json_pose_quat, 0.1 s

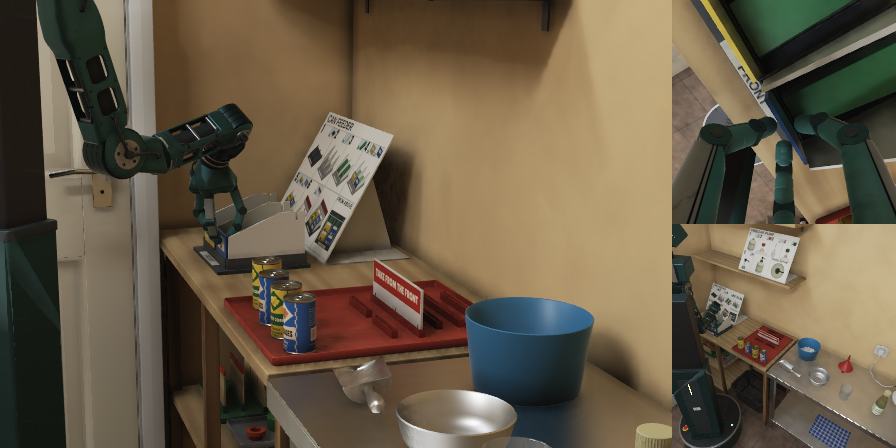R 454 -39 70, 10 -5 -99, -12 -99 4, 22, tips 0 -17 152, 18 11 152, -16 9 152. Base. Camera -1314 -1400 587, 83 51 -22, 52 -85 1
{"arm": {"position": [0.454, -0.039, 0.070], "rotation": [0.022, 0.997, -0.059, 0.053], "gripper": 0.022, "thumb": [0.000, -0.017, 0.152], "index": [0.018, 0.011, 0.152], "middle": [-0.016, 0.009, 0.152]}, "base": [0.000, 0.000, 0.000]}

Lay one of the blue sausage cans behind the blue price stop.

{"arm": {"position": [0.454, -0.039, 0.082], "thumb": [0.000, -0.018, 0.152], "index": [0.017, 0.010, 0.152], "middle": [-0.017, 0.010, 0.152]}}
